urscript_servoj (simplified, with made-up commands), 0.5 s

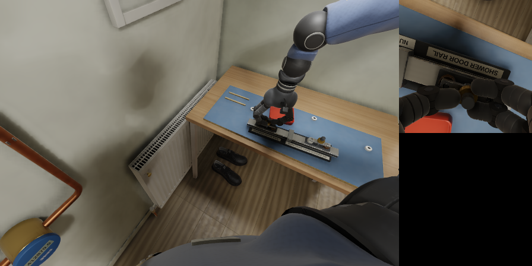R joints -32 123 17 133 -57 7 88, 528 -425 67, -1 0 -100, 47 88 0, 9, tips 0 -17 158, 15 16 160, -15 13 159. Torso joints 536. Base. Camera 141 -15 606, 60 -17 -78, -26 -96 1
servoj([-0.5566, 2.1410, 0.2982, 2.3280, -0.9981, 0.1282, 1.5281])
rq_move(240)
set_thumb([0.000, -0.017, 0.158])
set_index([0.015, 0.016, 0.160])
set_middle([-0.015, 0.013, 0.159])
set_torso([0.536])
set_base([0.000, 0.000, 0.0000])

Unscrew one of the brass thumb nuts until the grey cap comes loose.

servoj([-0.5437, 2.1671, 0.2688, 2.3302, -0.9668, 0.1276, 0.5791])
rq_move(255)
set_thumb([0.000, -0.002, 0.149])
set_index([0.015, 0.001, 0.152])
set_middle([-0.015, 0.001, 0.153])
set_base([0.000, 0.000, 0.0003])
